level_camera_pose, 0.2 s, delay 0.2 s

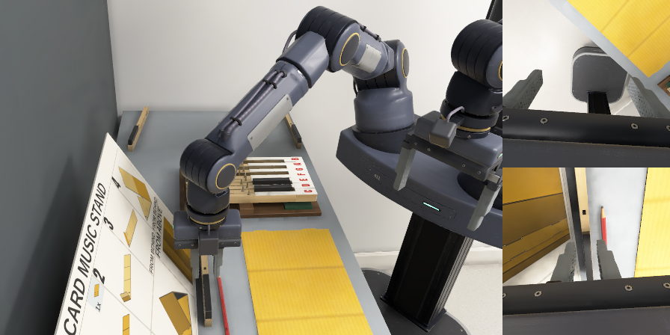R -37 607 595, 0 100 1, 99 0 14, 26. L 303 387 544, 0 100 0, -68 0 73, 110. Base. Camera 1444, 4 54 84, 100 -7 0
R491652399500600501599500514026 L576597386500600500432500573110 B500500500

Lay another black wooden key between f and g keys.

R491657399
